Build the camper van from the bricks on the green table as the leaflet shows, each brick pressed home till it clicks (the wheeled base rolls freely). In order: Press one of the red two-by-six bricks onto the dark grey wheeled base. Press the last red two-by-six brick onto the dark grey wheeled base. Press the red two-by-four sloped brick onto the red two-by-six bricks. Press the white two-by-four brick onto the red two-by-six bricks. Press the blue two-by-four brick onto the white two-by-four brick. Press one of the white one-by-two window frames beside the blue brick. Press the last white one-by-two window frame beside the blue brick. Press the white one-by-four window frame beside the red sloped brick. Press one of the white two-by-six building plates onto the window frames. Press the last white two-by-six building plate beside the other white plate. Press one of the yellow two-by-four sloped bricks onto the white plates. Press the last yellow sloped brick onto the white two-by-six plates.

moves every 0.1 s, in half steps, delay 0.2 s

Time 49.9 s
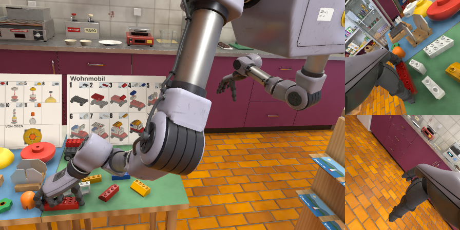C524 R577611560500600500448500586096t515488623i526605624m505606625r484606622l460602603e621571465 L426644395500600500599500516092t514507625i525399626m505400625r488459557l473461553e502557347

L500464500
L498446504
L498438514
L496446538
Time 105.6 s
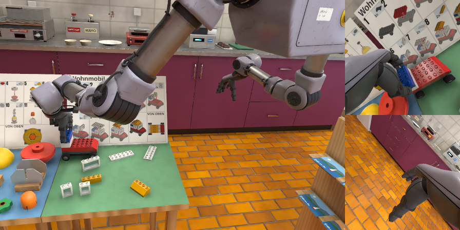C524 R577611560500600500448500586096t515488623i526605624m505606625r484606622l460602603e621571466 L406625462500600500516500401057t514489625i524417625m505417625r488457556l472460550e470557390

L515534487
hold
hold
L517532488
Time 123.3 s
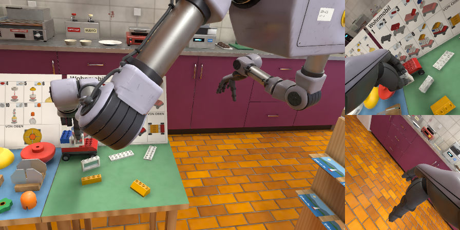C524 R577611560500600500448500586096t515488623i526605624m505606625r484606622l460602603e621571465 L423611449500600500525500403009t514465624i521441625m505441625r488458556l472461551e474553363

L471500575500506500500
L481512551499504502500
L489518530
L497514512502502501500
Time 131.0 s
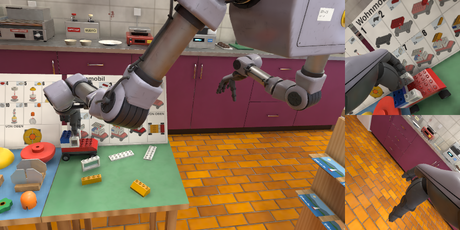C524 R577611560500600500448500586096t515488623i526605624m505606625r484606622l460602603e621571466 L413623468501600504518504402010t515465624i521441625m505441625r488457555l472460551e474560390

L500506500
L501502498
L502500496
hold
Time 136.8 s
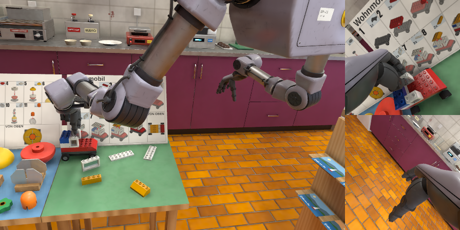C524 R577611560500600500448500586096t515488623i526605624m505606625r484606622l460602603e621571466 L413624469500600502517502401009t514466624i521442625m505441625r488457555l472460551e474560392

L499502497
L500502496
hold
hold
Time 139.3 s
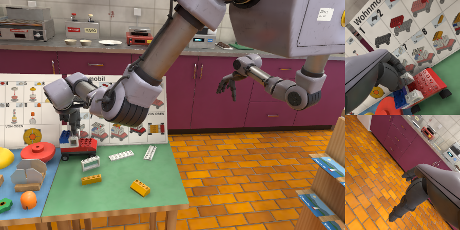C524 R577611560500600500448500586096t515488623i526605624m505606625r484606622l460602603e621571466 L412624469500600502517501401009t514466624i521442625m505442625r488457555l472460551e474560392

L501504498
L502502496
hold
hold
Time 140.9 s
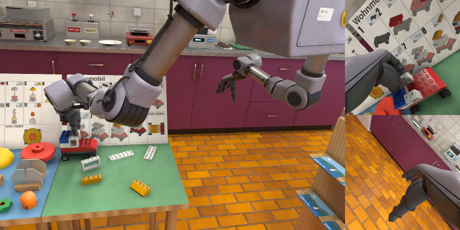C524 R577611560500600500448500586096t515488623i526605624m505606625r484606622l460602603e621571466 L412624469500600502517502401009t514466624i521442625m505442625r488457555l472460551e474560392

hold
L503508497
L503512497498500499500
L504514495
L504514495
hold
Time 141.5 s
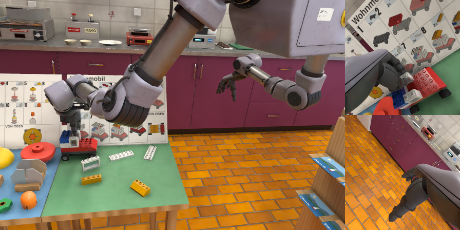C524 R577611560500600500448500586096t515488623i526605624m505606625r484606622l460602603e621571466 L412625469500600502517502401009t514466624i521442625m505442625r488457555l472460551e475560393

L505514494
hold
hold
hold
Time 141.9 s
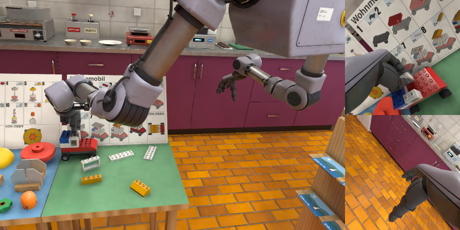C524 R577611560500600500448500586096t515488623i526605624m505606625r484606622l460602603e621571466 L412625469500600502517502401009t514466624i521442625m505442625r488457555l472460551e475560393

L503508497t504478492i499514494m500510495
L503504499t501496499i500502499m500502499
L500502500500500500500t500501500i500499500m500499500
L500500500
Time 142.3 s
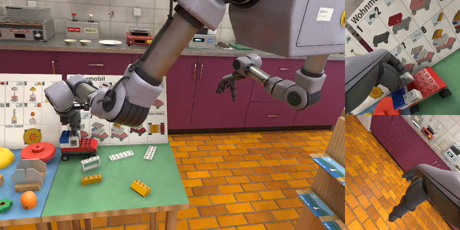C524 R577611560500600500448500586096t515488623i526605624m505606625r484606622l460602603e621572466 L412625469500600501517501401010t515466624i521442625m505441625r488457555l472460551e474560393

L500498500i500499500m500499500
Lt500500499
Lt500503500i500496500m500496500
Lt500507500i501492500m500493500r500502504l500502503
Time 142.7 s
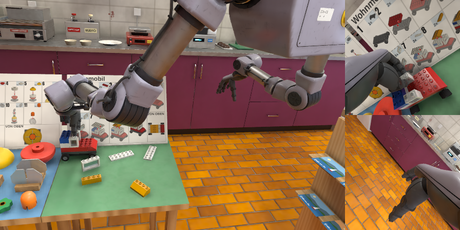C524 R577611560500600500448500586096t515488623i526605624m505606625r484606622l460602603e621572466 L412625469500600501517501401014t514468624i522439625m505439625r488457555l472460551e474560393

Li501493500r500503506l501502505
Lt500503500m500496500r500502508l501502506
L500494500i500499500l500501505
L500486500t501500500r500500504
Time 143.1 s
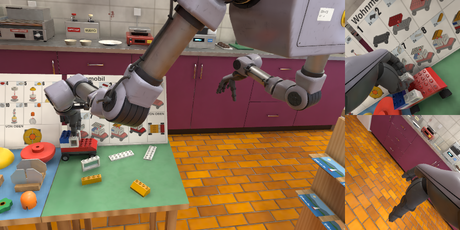C524 R577611560500600500448500586096t515488623i526605624m505606625r484606622l460602603e621571466 L412625469500600501517501401028t514475624i522432625m505433625r489460560l473462555e474560393

L500482500l500500502
L501478498
L504472495500496500500r500500501
L508470488500492500500
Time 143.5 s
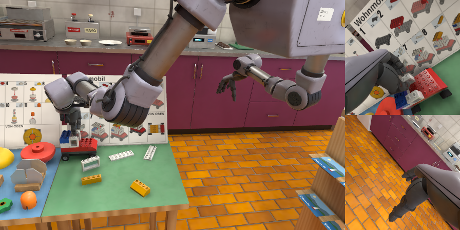C524 R577611560500600500448500586096t515488623i526605624m505606625r484606622l460602603e621571466 L412622469500600501517501401028t515475624i522432625m505432625r489460565l473462559e474560391

L523480469500486500500
L538490449501478498500
L552498434501474498500
L557502427498472499500
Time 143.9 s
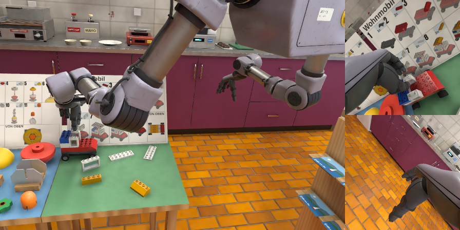C524 R577611560500600500448500586096t515488623i526605624m505606625r484606622l460602603e621571466 L416616464500600501525502403028t515475624i522432625m505432625r489460566l473462559e477561379

L555520433498470499500
L549540441500470500500
L539554452500474500500
L528554467497478501500
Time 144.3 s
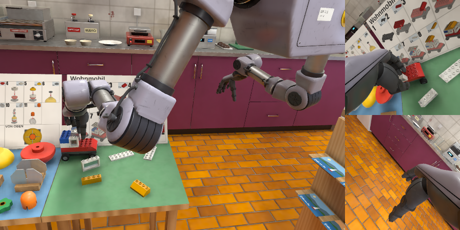C524 R577611560500600500448500586096t515488623i526605624m505606625r484606622l460602603e621571466 L427619450500600501546501411028t515475624i522432625m505432625r489460566l473462559e488561362

L516544479497484501500
L509534489500488500500
L503520493
hold
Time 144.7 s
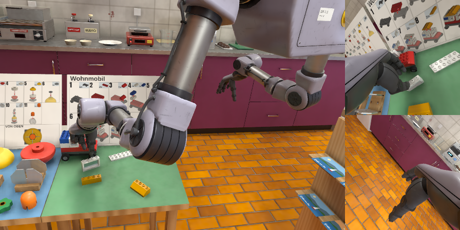C524 R577611560500600500448500586096t515488623i526605624m505606625r484606622l460602603e621571466 L433629443499600500558500419028t515475624i522432625m505432625r489460566l473462559e497563361

L500500500
hold
hold
hold
L500514500
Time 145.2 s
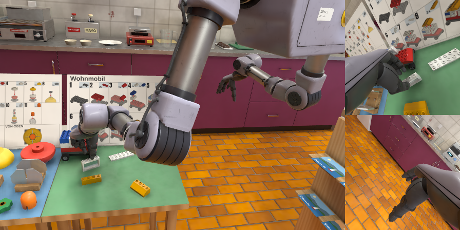C524 R577611560500600500448500586096t515488623i526605624m505606625r484606622l460602603e621571466 L433631442500600500559500420028t515475624i522432625m505432625r489460566l473462559e497564361

L500528500498502499500t500499500i500501500m500502500
L500530500t500496500i500505500m500505500
L499524502t500496500m500505500
L500514500t500496500i500505500m500505500
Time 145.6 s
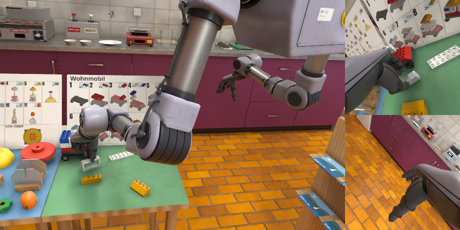C524 R577611560500600500448500586096t515488623i526605624m505606625r484606622l460602603e621571466 L433635442500600499559500419025t515473624i522433625m505434625r489460566l473462559e498565364

Lt500496500i500505500m500505500
Li500505500m500505500
L500500500t500497500i500505500m500505500
Lt500501500i499505500m500501500
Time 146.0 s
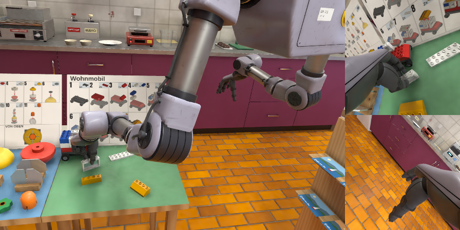C524 R577611560500600500448500586096t515488623i526605624m505606625r484606622l460602603e621571466 L433637442500600499559500419014t515469624i522440625m505440626r489460566l473462559e499565365

Lt501486496i500506498m500506497r500500499l500500499
Lt503472488i499512494m500512493r500500497l500500497
Lt505462481i499517491m500517490
Li499518492r500500497l500500498
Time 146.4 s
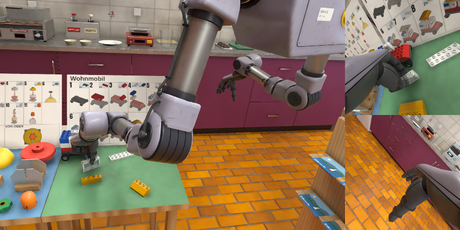C524 R577611560500600500448500586096t515488623i526605624m505606625r484606622l460602603e621571466 L433637442500600499559500419011t515467624i521442625m505442625r489460565l473462558e499565365

Lt504465483i498520492m500518491r500500497l500500498
L500498500t504466483r500500497l500500498
L499482502502498501500m500518490r500500497l500500498
L499466502503494499500
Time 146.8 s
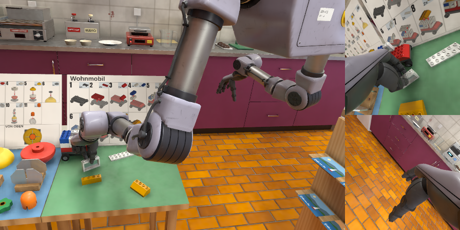C524 R577611560500600500448500586096t515488623i526605624m505606625r484606622l460602603e621571466 L433637443500600499559500419009t515466623i521441625m505442625r489460561l473462555e499565365

L496458505501482498500r500499497l500499498
L493456510500468500500
L493458516500462500500
L491460520500462500500r500499499l500499498
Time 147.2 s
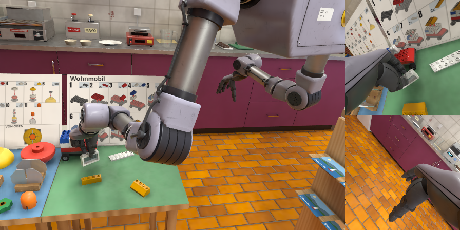C524 R577611560500600500448500586096t515488623i526605624m505606625r484606622l460602603e621571466 L432629444500600501569500428009t515466623i521442625m505442625r488459557l473462553e499565363

L489460524500464500500
L489462524500464500500
L488464526498464499500r500499499l500499500
L488464527497464501500
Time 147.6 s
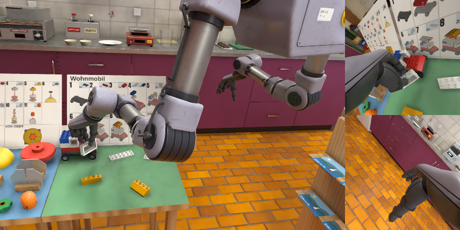C524 R577611560500600500448500586096t515488623i526605624m505606625r484606622l460602603e621571466 L430620448500600501587500450009t515466623i521442625m505442625r488458556l472461551e501568371

L484466530499462502500
L485472533500464500500
L484478536498464499500
L480486539498464499500
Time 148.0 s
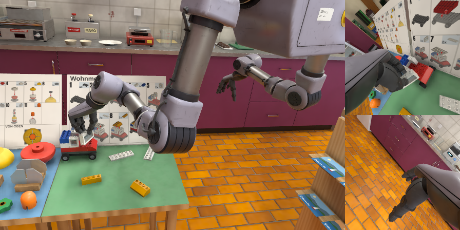C524 R577611560500600500448500586096t515488623i526605624m505606625r484606622l460602603e621571466 L427613454500600501597500476009t515466623i521442625m505442625r488457556l472460551e502571384

L480498539500464500500
L483512538500464500500
L489530528499470502500
L493542516499478502500
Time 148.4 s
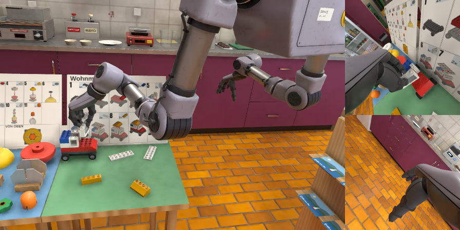C524 R577611560500600500448500586096t515488623i526605624m505606625r484606622l460602603e621571465 L423612463501600501600499503009t515466623i521442625m505442625r488457556l472460551e501571401

L498542505500488500500
L498534499
L500520500
hold
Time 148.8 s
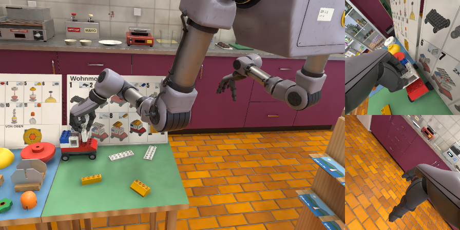C524 R577611560500600500448500586096t515488623i526605624m505606625r484606622l460602603e621571466 L422621465500600501599500514009t515466623i521442625m505442625r488457556l472460551e501570406

L500500500
hold
hold
L503500499498500504500
L504502500498500505500
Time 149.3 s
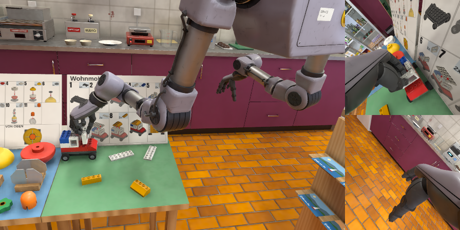C524 R577611560500600500448500586096t515488623i526605624m505606625r484606622l460602603e621571466 L422622465500600501599500514009t515466623i521442625m505442625r488457556l472460551e501570406

L504504500497500507500
L504504500497500507500
hold
L501502498
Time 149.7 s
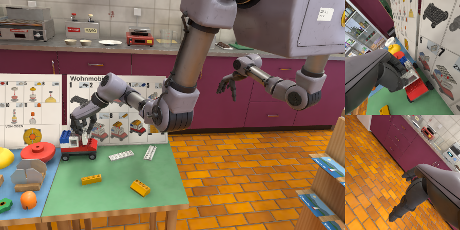C524 R577611560500600500448500586096t515488623i526605624m505606625r484606622l460602603e621571466 L423622465495600498599505514009t515466623i521442625m505442625r488457556l472460551e503570407

L498504499
L498506499
L500506500
L500506500
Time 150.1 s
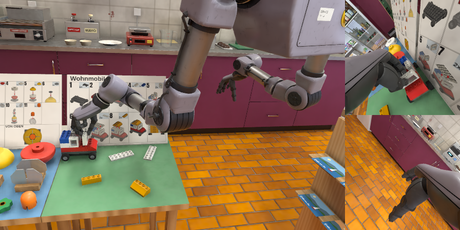C524 R577611560500600500448500586096t515488623i526605624m505606625r484606622l460602603e621571466 L423623465495600498599505514009t515466623i521442625m505442625r488457556l472460551e503570407

hold
hold
L503504499
L503506497t506466483i498520490
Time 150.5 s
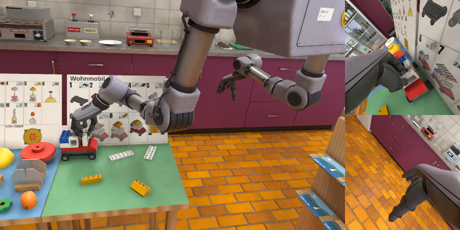C524 R577611560500600500448500586096t515488623i526605624m505606625r484606622l460602603e621571466 L423624465495600498599505514009t515466623i521442625m505442625r488457556l472460551e503570407

hold
hold
hold
hold
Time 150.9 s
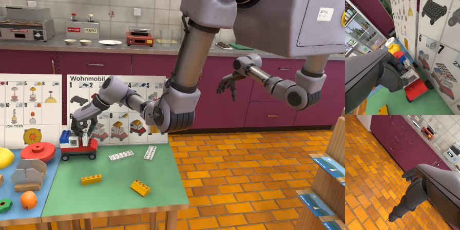C524 R577611560500600500448500586096t515488623i526605624m505606625r484606622l460602603e621571466 L423624465495600498599506513009t516466623i521442625m505442625r488457556l472460551e504570407

hold
L503508497
L504512495499500497500
L507518494
L507522494
L509520495
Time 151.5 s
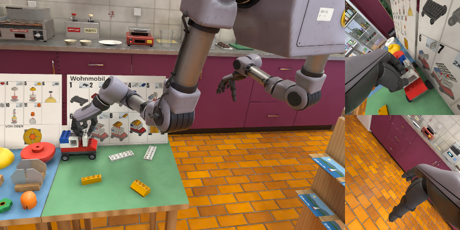C524 R577611560500600500448500586096t515488623i526605624m505606625r484606622l460602603e621571466 L423624464495600498599505513009t516466623i521442625m505443625r488457556l472460551e504570406

hold
hold
hold
hold
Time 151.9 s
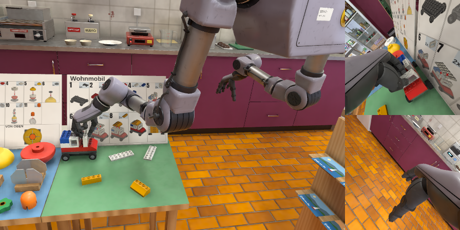C524 R577611560500600500448500586096t515488623i526605624m505606625r484606622l460602603e621571466 L423625465495600499599505513009t516466623i521442625m505443624r488457556l472460551e504571406

L504510495t502480493i499511496m500510496
L503506497t500498500i500501500m500501500
L501502498500500500500t500501500i500499500m500499500
L501500498
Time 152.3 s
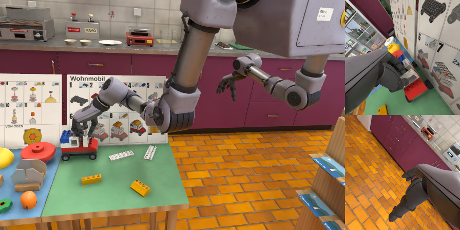C524 R577611560500600500448500586096t515488623i526605624m505606625r484606622l460602603e621572466 L423625465495600498599505513010t516467624i521442625m505443625r488457556l472460551e504571407

L499500497t500500499i500499499m500499499
Li500499500
Lt500503500i500496500m500496500
L500500500t500507500i501493500m500491500r500502504l500502504
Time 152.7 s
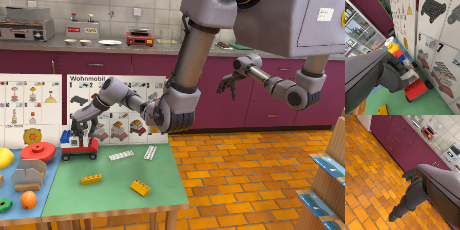C524 R577611560500600500448500586096t515488623i526605624m505606625r484606622l460602603e621572466 L423625464495600499599505513014t516469624i522440625m505441624r488457556l472460551e504571406

Lt500505501m500492501r500501505l501502505
L500498500t499502501i500496501r500500506l501502505
L500492500r500501506l500501504
L500486500l500500503
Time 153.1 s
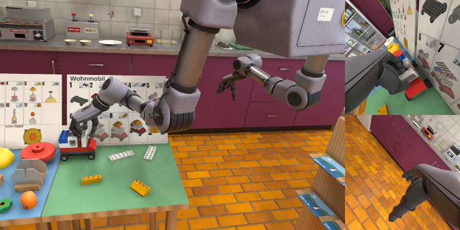C524 R577611560500600500448500586096t515488623i526605624m505606625r484606622l460602603e621571466 L423625464495600498599505513028t516475624i522433625m505432625r488459560l473462555e504571406

L500482500r500501503l500500502
L502478501
L509474500499506502500r500500501
L515472500499512502500
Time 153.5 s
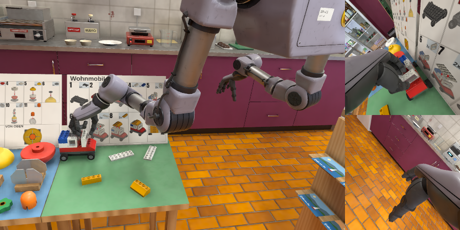C524 R577611560500600500448500586096t515488623i526605624m505606625r484606622l460602603e621571466 L423622464495600499599505513028t515474625i522432626m505432625r489460565l473462559e504571406

L512482499
hold
hold
L500500500
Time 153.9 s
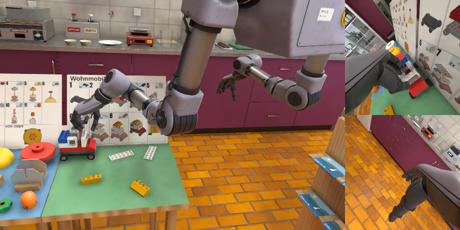C524 R577611560500600500448500586096t515488623i526605624m505606625r484606622l460602603e621571466 L425617464494600499600506508028t515474625i522432626m505432625r489460566l473463559e506571404

hold
Lt500504500i500494501m500504498
Lt500515502i502482503m500517486
Lt500528501i502473501m500523469
Lt501531498i503472497m500517459
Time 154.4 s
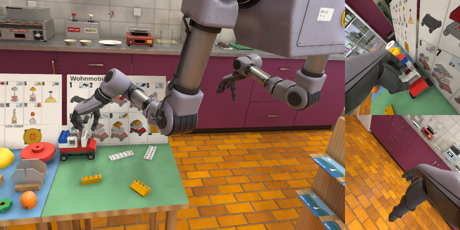C524 R577611560500600500448500586096t515488623i526605624m505606625r484606622l460602603e621571466 L425617464494600498600506508034t515480625i523424628m505439620r489460566l473463559e506571404

Lt501522496i502482496m500507467
Lt500511497m500502485
Lm500501494
Lm500500497
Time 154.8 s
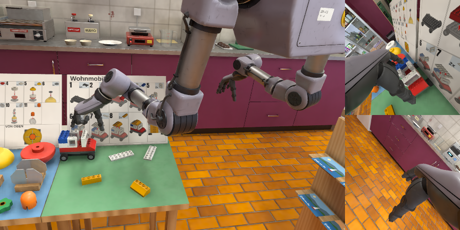C524 R577611560500600500448500586096t515488623i526605624m505606625r484606622l460602603e621571466 L425617464494600498600506508070t515511623i526396625m505457577r489460566l473463559e506571404

Lm500499498
L504500500502504496500t500493501i499507501
L516498498502510490500t500489501i499510501
L528498497502514490500t500487501i499511501
L538494498501518494500t500489498i499510498
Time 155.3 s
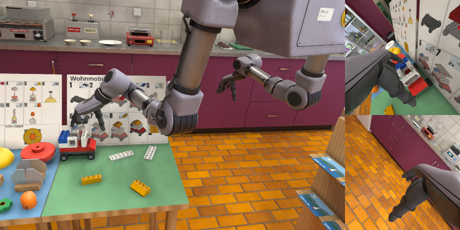C524 R577611560500600500448500586096t515488623i526605624m505606625r484606622l460602603e621571466 L426617464496600499600504506065t515508624i525400625m505456574r489460566l473463559e506571403

L547494499501522498500t500489492i499510493
L549498498501526498500t500490488i499510489
L548502495500526500500t500490487i499509487
L548508495500526500500t500491491i499509491
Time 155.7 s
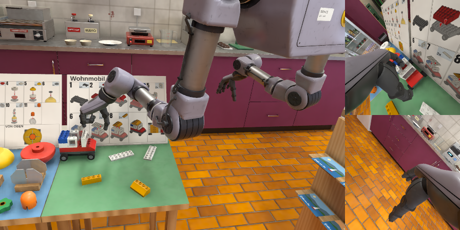C524 R577611560500600500448500586096t515488623i526605624m505606625r484606622l460602603e621571466 L435616464500600500600500491041t515491619i524416621m505456574r489460566l473463559e513573398

L546520496500526500500t500496499i500503499m500500499
L540532498501526498500t500502499i500499499m500500499
L537540497501528498500t500500499i500501499m500501500
L532544497500528500500t500498498m500500501
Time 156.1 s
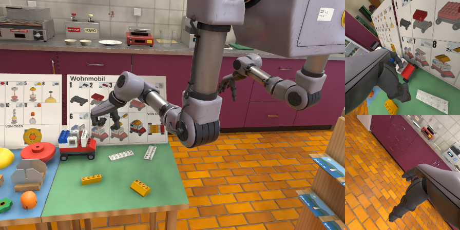C524 R577611560500600500448500586096t515488623i526605624m505606625r484606622l460602603e621571466 L445619463500600500596500471027t515482610i523424612m505456574r489460566l473463559e521573393

L529546498502526501500t500498499i500502499
L527548499503526499500t501489498i499511496m500500498r500500498l500500499
L523546497501526498500t500499500i500501500m500500499r500500501l500500501
L521540498500524500500t500501501m500500501r500500501l500500501
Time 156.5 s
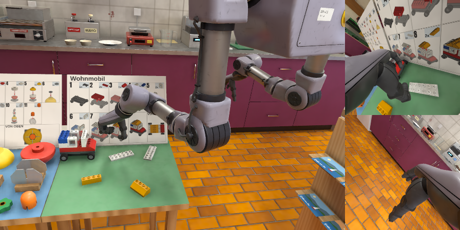C524 R577611560500600500448500586096t515488623i526605624m505606625r484606622l460602603e621571466 L452629463500600500588500452025t515481608i523426609m505457574r489460566l473463559e525573388

L518536499500520500500i500496502m500500501
L512530499500514500500
L504522500502510501500
L502510501
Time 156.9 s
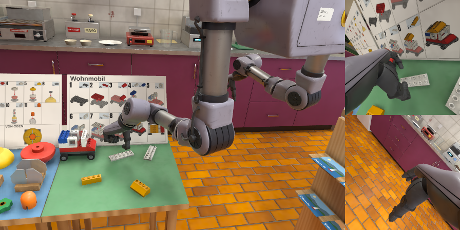C524 R577611560500600500448500586096t515488623i526605624m505606625r484606622l460602603e621571466 L456637463500600500579499438023t516480609i523427610m505457574r489460566l473463560e526572386

L500502500500502500500
hold
hold
hold
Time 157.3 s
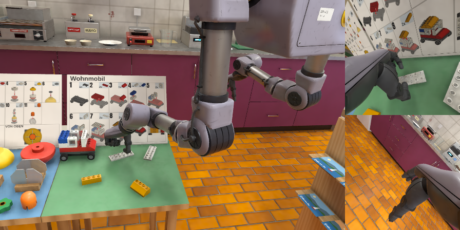C524 R577611560500600500448500586096t515488623i526605624m505606625r484606622l460602603e621571466 L457639462500600500576500435023t516480609i523427610m505457574r489460566l473463560e526572386

L500512500
L501524498
L501534498
L500536500
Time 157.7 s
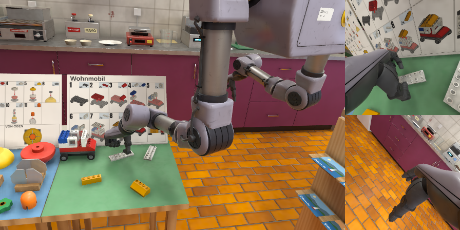C524 R577611560500600500448500586096t515488623i526605624m505606625r484606622l460602603e621571466 L457642462500600500576500435023t516480609i523427610m505457574r489460566l473463560e525572386

L500530500
L500522500
L500512500
L500504500
